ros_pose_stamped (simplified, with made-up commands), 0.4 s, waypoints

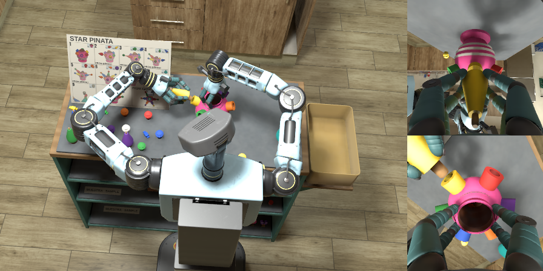R 489 5 1032, 1 1 -100, 75 -66 0, 53, tips 19 -34 131, 19 35 131, -19 35 131, -19 -34 131. L 502 124 1021, -9 -89 -46, 99 -10 0, 25, tips 19 20 130, 19 -21 130, -19 -21 131, -19 22 130. Base. Camera -635 45 2566, 53 -1 -85, 5 -100 4
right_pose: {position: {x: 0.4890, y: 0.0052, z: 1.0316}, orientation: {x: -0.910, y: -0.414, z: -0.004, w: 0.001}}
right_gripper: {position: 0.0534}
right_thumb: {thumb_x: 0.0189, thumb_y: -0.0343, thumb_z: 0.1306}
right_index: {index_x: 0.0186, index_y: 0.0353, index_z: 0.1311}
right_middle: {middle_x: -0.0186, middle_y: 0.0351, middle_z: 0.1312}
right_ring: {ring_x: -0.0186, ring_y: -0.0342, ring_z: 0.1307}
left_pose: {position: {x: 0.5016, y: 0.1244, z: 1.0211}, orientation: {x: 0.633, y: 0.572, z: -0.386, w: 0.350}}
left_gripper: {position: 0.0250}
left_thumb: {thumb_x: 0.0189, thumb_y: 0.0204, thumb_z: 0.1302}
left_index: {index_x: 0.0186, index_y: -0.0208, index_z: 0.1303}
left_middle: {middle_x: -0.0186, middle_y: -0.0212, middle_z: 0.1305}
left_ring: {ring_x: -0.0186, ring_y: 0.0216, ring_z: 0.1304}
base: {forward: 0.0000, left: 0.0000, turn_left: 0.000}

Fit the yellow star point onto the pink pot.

right_pose: {position: {x: 0.4877, y: 0.0039, z: 1.0244}, orientation: {x: -0.910, y: -0.414, z: -0.001, w: 0.001}}
right_gripper: {position: 0.0385}
right_thumb: {thumb_x: 0.0184, thumb_y: -0.0222, thumb_z: 0.1281}
right_index: {index_x: 0.0186, index_y: 0.0144, index_z: 0.1265}
right_middle: {middle_x: -0.0186, middle_y: 0.0142, middle_z: 0.1273}
right_ring: {ring_x: -0.0186, ring_y: -0.0152, ring_z: 0.1271}
left_pose: {position: {x: 0.5010, y: 0.1139, z: 1.0148}, orientation: {x: 0.633, y: 0.573, z: -0.386, w: 0.350}}
left_gripper: {position: 0.0105}
left_thumb: {thumb_x: 0.0186, thumb_y: 0.0100, thumb_z: 0.1269}
left_index: {index_x: 0.0186, index_y: -0.0037, index_z: 0.1241}
left_middle: {middle_x: -0.0186, middle_y: -0.0041, middle_z: 0.1245}
left_ring: {ring_x: -0.0186, ring_y: 0.0039, ring_z: 0.1241}
